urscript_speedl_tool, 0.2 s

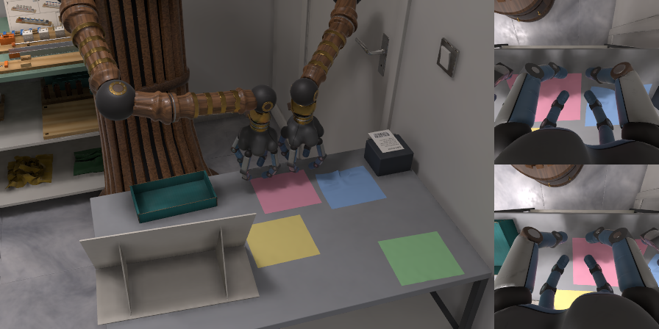R 16 1246 1535, -8 99 8, 87 11 -48, 55, tips 0 -38 179, 37 0 178, 0 37 179, -37 0 178. L 167 1245 1577, 2 99 11, 48 -11 87, 55, tips 0 37 178, 38 0 179, 0 -37 178, -37 0 179. Base. Camera 1296, 0 62 78, 100 1 0

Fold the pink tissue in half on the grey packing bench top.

speedl(in_tool([-0.002, 0.011, 0.103, 0.00, 0.00, 0.00]), a=5) # right
rq_move(184) # right
set_thumb([0.000, 0.000, 0.000]) # right
set_index([0.000, 0.000, 0.000]) # right
set_middle([0.000, 0.000, 0.000]) # right
set_ring([0.000, 0.000, 0.000]) # right
speedl(in_tool([-0.004, -0.011, 0.109, 0.00, 0.00, 0.00]), a=5) # left
rq_move(183) # left
set_thumb([0.000, 0.000, 0.000]) # left
set_index([0.000, 0.000, 0.000]) # left
set_middle([0.000, 0.000, 0.000]) # left
set_ring([0.000, 0.000, 0.000]) # left
set_base([0.000, 0.000, 0.00])
